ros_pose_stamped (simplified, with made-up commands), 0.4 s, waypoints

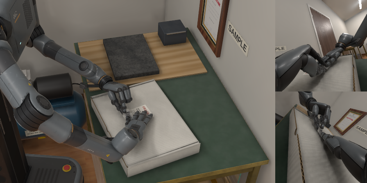R 548 -160 851, 7 28 -96, 19 94 28, 30, tips 59 103 74, 34 144 95, 6 155 98, -22 146 96. L 496 -80 922, 43 -66 -61, -68 21 -70, 0, tips 16 -34 123, 24 -51 125, 6 -45 64, -14 -43 57. Camera 651 -1255 2077, -6 74 -67, 100 9 0
right_pose: {position: {x: 0.5483, y: -0.1602, z: 0.8509}, orientation: {x: 0.102, y: 0.984, z: 0.142, w: 0.023}}
right_gripper: {position: 0.0301}
right_thumb: {thumb_x: 0.0586, thumb_y: 0.1032, thumb_z: 0.0738}
right_index: {index_x: 0.0335, index_y: 0.1443, index_z: 0.0950}
right_middle: {middle_x: 0.0056, middle_y: 0.1553, middle_z: 0.0979}
right_ring: {ring_x: -0.0220, ring_y: 0.1456, ring_z: 0.0956}
left_pose: {position: {x: 0.4964, y: -0.0796, z: 0.9221}, orientation: {x: -0.448, y: 0.779, z: -0.439, w: 0.021}}
left_gripper: {position: 0.0000}
left_thumb: {thumb_x: 0.0157, thumb_y: -0.0344, thumb_z: 0.1234}
left_index: {index_x: 0.0238, index_y: -0.0507, index_z: 0.1246}
left_middle: {middle_x: 0.0056, middle_y: -0.0449, middle_z: 0.0642}
left_ring: {ring_x: -0.0136, ring_y: -0.0429, ring_z: 0.0568}

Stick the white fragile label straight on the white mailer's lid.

right_pose: {position: {x: 0.5473, y: -0.1605, z: 0.8447}, orientation: {x: 0.102, y: 0.987, z: 0.124, w: 0.019}}
right_gripper: {position: 0.0283}
right_thumb: {thumb_x: 0.0583, thumb_y: 0.1036, thumb_z: 0.0740}
right_index: {index_x: 0.0336, index_y: 0.1451, index_z: 0.0911}
right_middle: {middle_x: 0.0056, middle_y: 0.1519, middle_z: 0.1018}
right_ring: {ring_x: -0.0220, ring_y: 0.1427, ring_z: 0.0992}
left_pose: {position: {x: 0.4978, y: -0.0803, z: 0.9259}, orientation: {x: -0.448, y: 0.778, z: -0.439, w: 0.021}}
left_gripper: {position: 0.0160}
left_thumb: {thumb_x: 0.0180, thumb_y: -0.0213, thumb_z: 0.1235}
left_index: {index_x: 0.0252, index_y: -0.0633, index_z: 0.1253}
left_middle: {middle_x: 0.0056, middle_y: -0.0444, middle_z: 0.0723}
left_ring: {ring_x: -0.0134, ring_y: -0.0400, ring_z: 0.0653}
